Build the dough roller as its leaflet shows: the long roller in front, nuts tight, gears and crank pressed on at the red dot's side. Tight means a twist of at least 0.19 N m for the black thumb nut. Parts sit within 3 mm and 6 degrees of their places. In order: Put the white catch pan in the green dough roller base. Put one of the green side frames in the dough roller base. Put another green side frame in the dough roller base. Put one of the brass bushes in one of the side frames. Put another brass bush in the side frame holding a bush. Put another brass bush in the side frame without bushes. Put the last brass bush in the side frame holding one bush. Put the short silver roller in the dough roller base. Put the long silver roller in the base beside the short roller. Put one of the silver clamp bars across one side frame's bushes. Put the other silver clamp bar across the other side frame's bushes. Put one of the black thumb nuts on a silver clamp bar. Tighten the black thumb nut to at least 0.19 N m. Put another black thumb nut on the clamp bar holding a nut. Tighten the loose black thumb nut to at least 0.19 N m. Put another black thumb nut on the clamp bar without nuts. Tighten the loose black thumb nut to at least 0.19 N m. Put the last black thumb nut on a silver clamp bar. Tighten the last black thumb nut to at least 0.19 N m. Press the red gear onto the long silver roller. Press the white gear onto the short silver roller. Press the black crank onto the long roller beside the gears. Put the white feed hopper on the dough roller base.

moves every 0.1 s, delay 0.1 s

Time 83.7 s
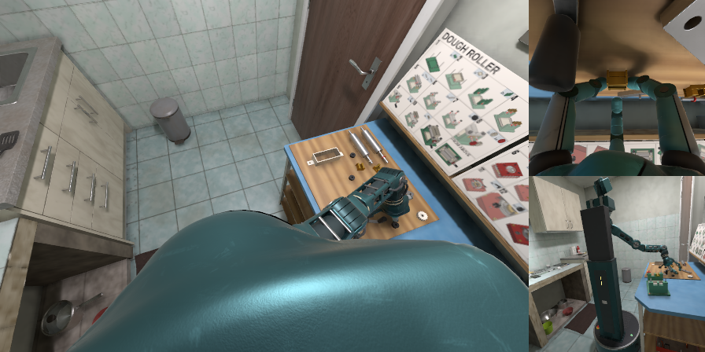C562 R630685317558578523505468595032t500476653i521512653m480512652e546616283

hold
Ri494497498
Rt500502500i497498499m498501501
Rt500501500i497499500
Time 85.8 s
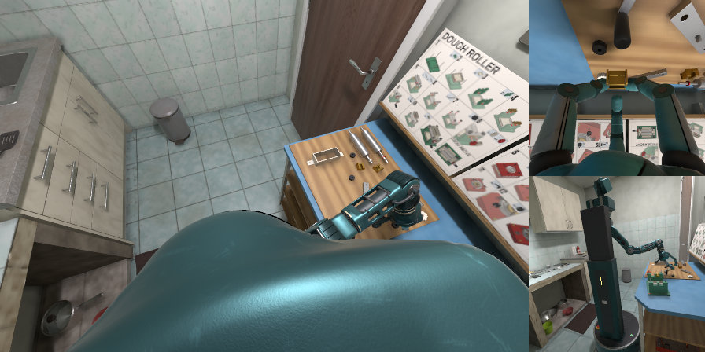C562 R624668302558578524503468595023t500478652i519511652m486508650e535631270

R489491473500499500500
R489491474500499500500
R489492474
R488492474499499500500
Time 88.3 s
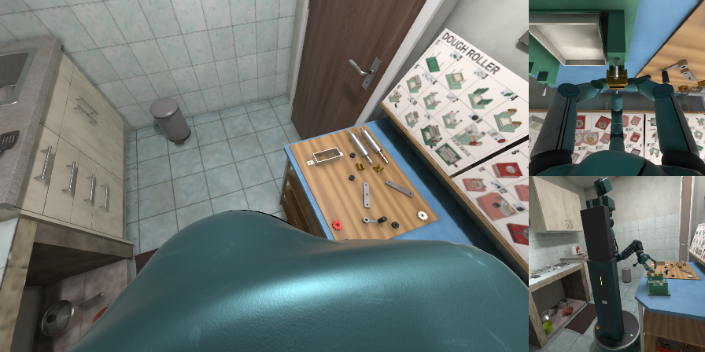C562 R602663251555578529494469595021t500479652i518511652m488507649e510643247

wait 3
R500502499502499500500
R500504499
R500504499502499500500
R500503500
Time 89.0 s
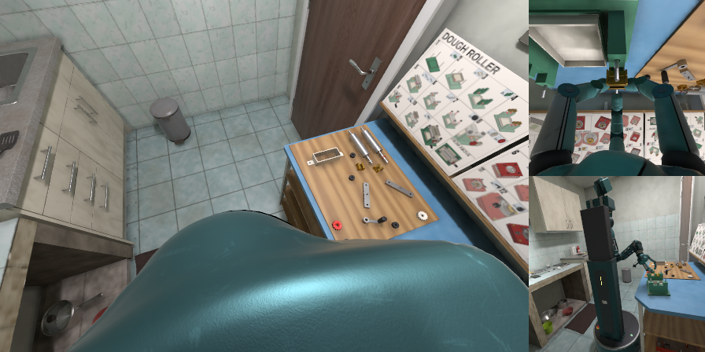C562 R602664251555578531493467594021t500479652i518511652m488507649e510643247

R500504500
R499504500
R500503500
R500502500
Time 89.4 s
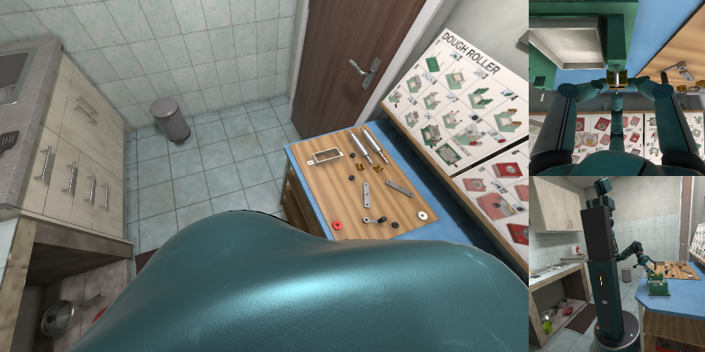C562 R602665251555577532492466594021t500479652i518511652m488507649e509643246

hold
hold
R500500500
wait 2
R500497500
R499493500
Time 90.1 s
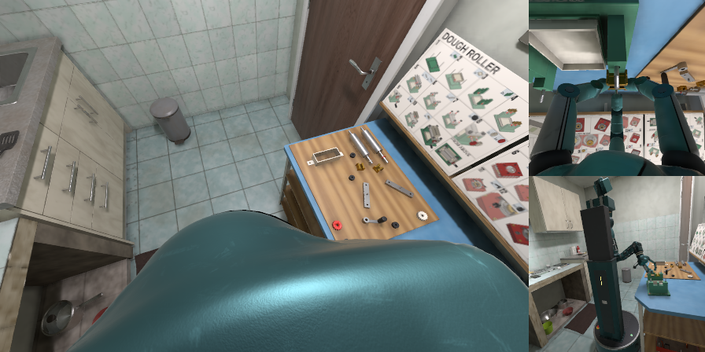C562 R602666251555577532492466594021t500479652i518511652m488507649e509644246

R500491500
R500492500
hold
hold
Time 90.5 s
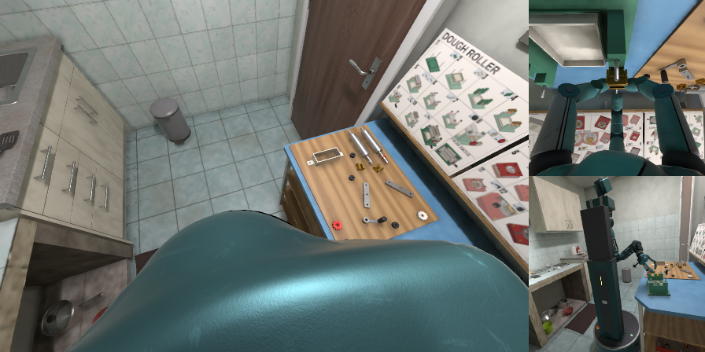C562 R602663251555577532492466594021t500479652i518511652m488507649e510643247

R500499500
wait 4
R499502499499500500500
R499504499
R499504500
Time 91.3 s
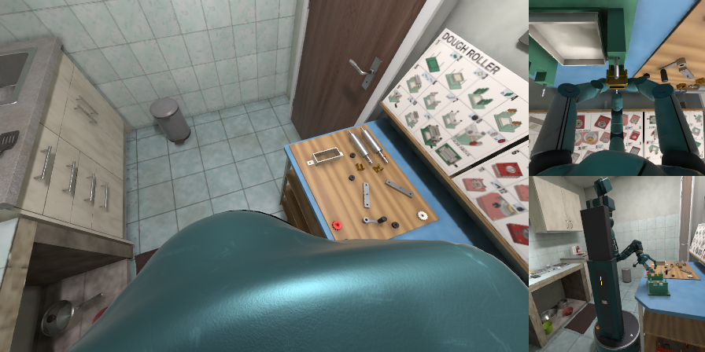C562 R602663251555577532492467594021t500479652i518511652m488507649e510643247

R500504500
R500504500t500505498i492496496
R500503500
R500503500
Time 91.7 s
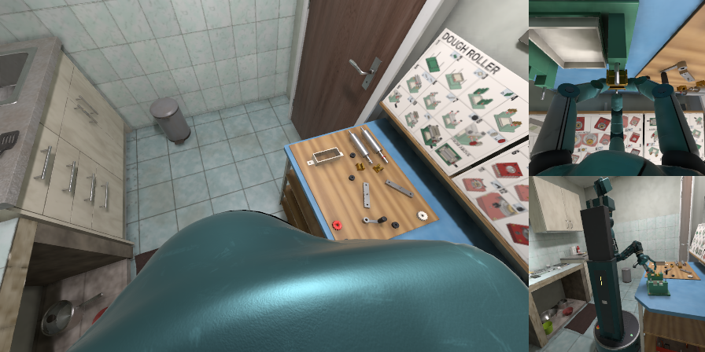C562 R601665251555578531492467594021t500479652i518511652m488507649e509643247

R500503500
hold
hold
hold
